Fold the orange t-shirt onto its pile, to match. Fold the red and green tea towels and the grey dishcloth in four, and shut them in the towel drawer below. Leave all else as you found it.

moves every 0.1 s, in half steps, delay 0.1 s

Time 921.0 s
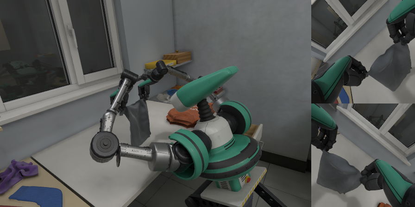C520 R473591512488599497416492553000t515548622i521556626m504551624r488548622l472550609e564586541 L448590480495600506568508427000t515448620i523443625m505450623r487450622l472448610e444591391

hold
hold
hold
hold
hold
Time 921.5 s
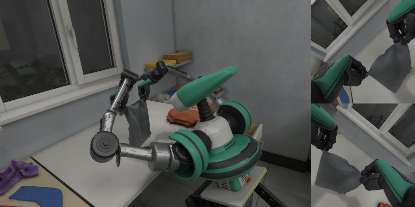C520 R473591512488599497416492553000t515548622i521556626m504551624r488548622l472550609e564586541 L448590480495600506568508427000t515448620i523443625m505450623r487450622l472448610e444591391

hold
hold
hold
hold
hold
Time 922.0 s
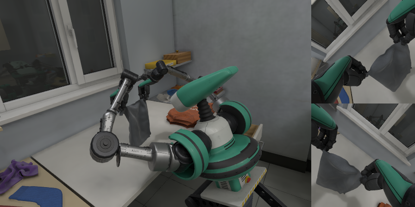C520 R473591512488599497416492553000t515548622i521556626m504551624r488548622l472550609e564586541 L448590480495600506568508427000t515448620i523443625m505450623r487450622l472448610e444591391

hold
hold
hold
hold
hold
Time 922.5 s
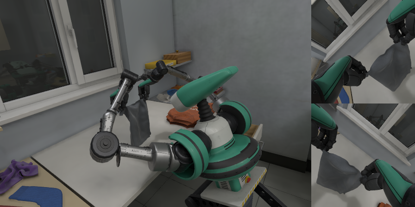C520 R473591512488599497416492553000t515548622i521556626m504551624r488548622l472550609e564586541 L448590480495600506568508427000t515448620i523443625m505450623r487450622l472448610e444591391

hold
hold
hold
hold
hold
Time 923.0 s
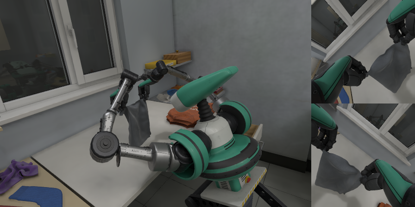C520 R473591512488599497416492553000t515548622i521556626m504551624r488548622l472550609e564586541 L448590480495600506568508427000t515448620i523443625m505450623r487450622l472448610e444591391

hold
hold
hold
hold
hold
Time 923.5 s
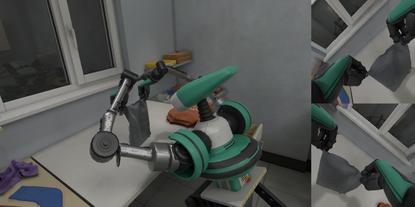C520 R473591512488599497416492553000t515548622i521556626m504551624r488548622l472550609e564586541 L448590480495600506568508427000t515448620i523443625m505450623r487450622l472448610e444591391

hold
hold
hold
hold
hold
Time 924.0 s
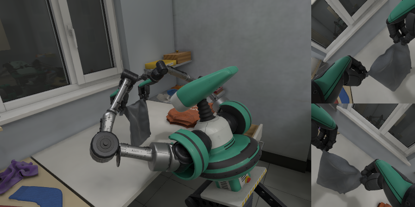C520 R473591512488599497416492553000t515548622i521556626m504551624r488548622l472550609e564586541 L448590480495600506568508427000t515448620i523443625m505450623r487450622l472448610e444591391

hold
hold
hold
hold
hold
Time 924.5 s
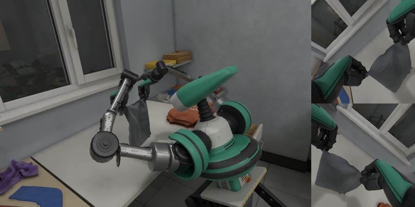C520 R473591512488599497416492553000t515548622i521556626m504551624r488548622l472550609e564586541 L448590480495600506568508427000t515448620i523443625m505450623r487450622l472448610e444591391

hold
hold
hold
hold
hold
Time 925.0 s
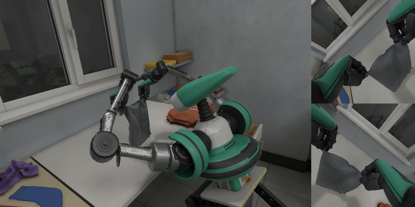C520 R473591512488599497416492553000t515548622i521556626m504551624r488548622l472550609e564586541 L448590480495600506568508427000t515448620i523443625m505450623r487450622l472448610e444591391

hold
hold
hold
hold
hold
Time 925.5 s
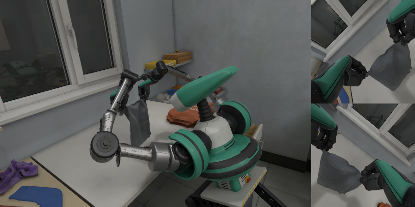C520 R473591512488599497416492553000t515548622i521556626m504551624r488548622l472550609e564586541 L448590480495600506568508427000t515448620i523443625m505450623r487450622l472448610e444591391

hold
hold
Lt503485492
L499500498t502492496i498512496m500502500
L498500494t501497499i498510497m500500501
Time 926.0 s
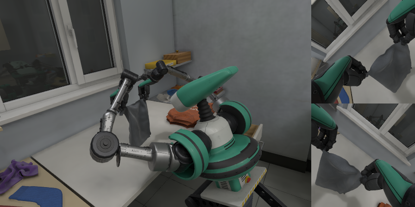C520 R473591512488599497416492553000t515548622i521556626m504551624r488548622l472550609e564586541 L448590480495600506568508427000t515448620i523443625m505450623r487450622l472448610e444591391

L495498491t501500500i498508497
L494498490t501502501i498506498m500499501
L492498490t501503501l500501500
L495500491t501504502i499505499m500498501
L495500491t501505502
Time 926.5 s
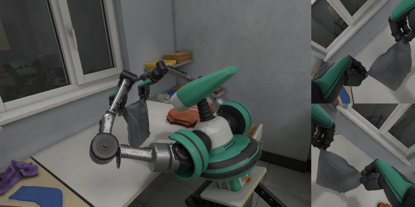C520 R473591512488599497416492553000t515548622i521556626m504551624r488548622l472550609e564586541 L447590478495600506568508428000t515450621i522443626m504450624r487450622l472448610e444592389

L495500491i499504499
L495498491r500501500
L495498491t500505502
L495500491
L495500493
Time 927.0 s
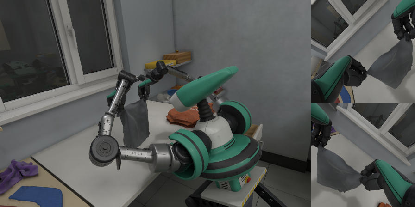C520 R473591512488599497416492553000t515548622i521556626m504551624r488548622l472550609e564586541 L445590476495600506568508428000t515451621i522442626m504450624r487451622l472449610e444593387

L495500493
L495498491
L495498491
L495498491
L495500493
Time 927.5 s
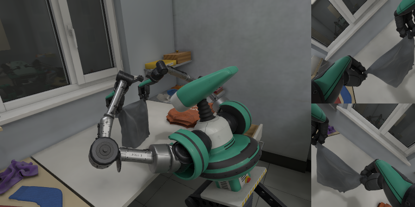C520 R473591512488599497416492553000t515548621i521556626m504551624r488548622l472550609e564586541 L444590474494600506568508427000t515451621i522442626m504450624r487451622l472449610e444594386

L495500493
Lt500505502
hold
hold
hold
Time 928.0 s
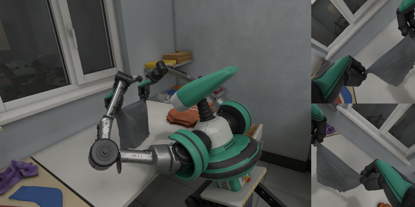C520 R473591512488599497416492553000t515548621i521556626m504551624r488548622l472550609e564586540 L443590473494600506568508427000t515451622i522442626m504450624r487451622l472449610e444594385

hold
hold
hold
hold
hold
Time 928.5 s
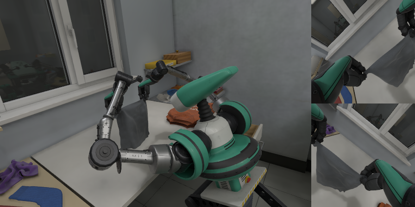C520 R473591512488599497416492553000t515548621i521556626m504551624r488548622l472550609e564586540 L443590473494600506568508427000t515451622i522442626m504450624r487451622l472449610e444594385

hold
hold
hold
hold
hold
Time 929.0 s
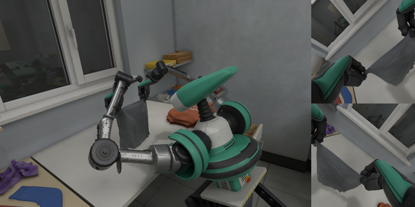C520 R473591512488599497416492553000t515548621i521556626m504551624r488548622l472550609e564586540 L443590473494600506568508427000t515451622i522442626m504450624r487451622l472449610e444594385

hold
hold
hold
hold
hold
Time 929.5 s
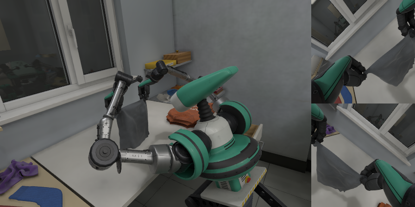C520 R473591512488599497416492553000t515548621i521556626m504551624r488548622l472550609e564586540 L443590473494600506568508427000t515451622i522442626m504450624r487451622l472449610e444594385

hold
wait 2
L499498498
L499498496
L496498495
L495500493
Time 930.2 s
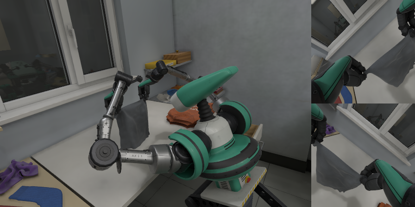C520 R473591512488599497416492553000t515548621i521556626m504551624r488548622l472550609e564586540 L443590472494600506568508427000t515451622i522442627m504450624r487451622l472449610e445594385

L495500493
L495500493
L495498493
R502498499 L495498493
hold
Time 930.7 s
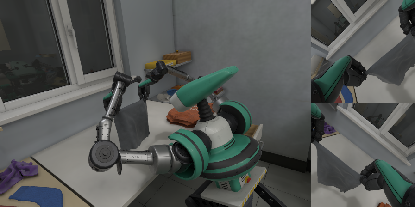C520 R473591512488599497416492553000t515548621i522556626m504551624r488548622l472550609e564586540 L441590471494600506568508427000t516455623i521442626m504449624r487451622l472449610e445595384

L499500496
hold
hold
hold
hold
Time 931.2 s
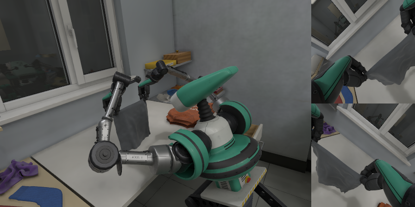C520 R473591511488599497416492553000t515548621i522556626m504551624r488548622l472550609e564586540 L441590470494600506568508427000t516457624i521443626m504449624r487451622l472449610e445595383

hold
hold
hold
hold
Lt500493498i499507498m500501500
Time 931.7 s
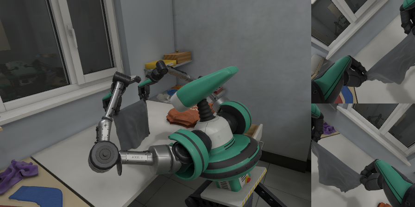C520 R473591511488599497416492553000t515548621i522556626m504551624r488548622l472550609e564586540 L441590470494600506568508427000t516457624i521443626m504449624r487451622l472449610e445595383

Lt502483493i499512495m500503498
Lt503474487i499518492m500506497
L503500501t503474487l500501500
hold
hold
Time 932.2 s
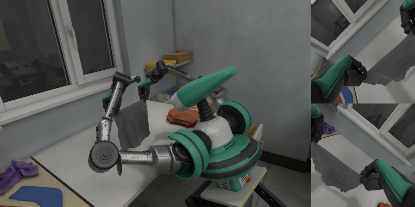C520 R473591511488599497416492553000t515548621i522556626m504551624r488548622l472550609e564586540 L441590471495600506568508427000t517451622i524443626m504453623r487451622l472449610e445595384

L500498500
hold
Lr500501500
hold
hold
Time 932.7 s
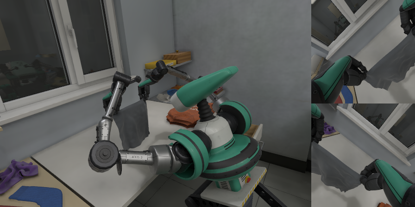C520 R473591511488599497416492553000t515548621i522556626m504551624r488548622l472550609e564586540 L441590471494600506568508427000t516450622i524443626m504453623r487452622l472450610e445595384

hold
hold
hold
hold
hold
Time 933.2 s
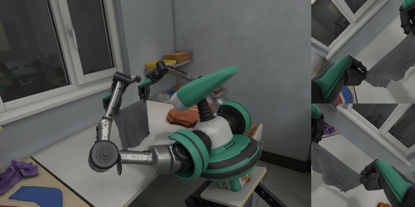C520 R473591512488599497416492553000t515548621i522556626m504551624r488548622l472550609e564586540 L441590471494600506568508427000t516450622i524443626m504453623r487452622l472450610e445595384

hold
hold
hold
hold
hold
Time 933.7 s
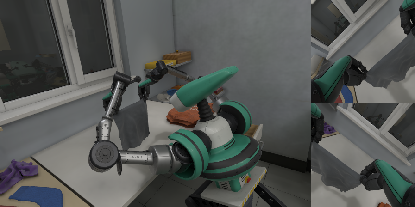C520 R473591512488599497416492553000t515548621i522556626m504551624r488548622l472550609e564586540 L441590471494600506568508427000t516450622i524443626m504453623r487452622l472450610e445595384

hold
hold
R502504499502500499500 L502504499
R501512497504498499500e504494499 L502510499
R500520496507498495500e502498499 L502516499499500498500
R500526496508498493500e498504501 L503520501
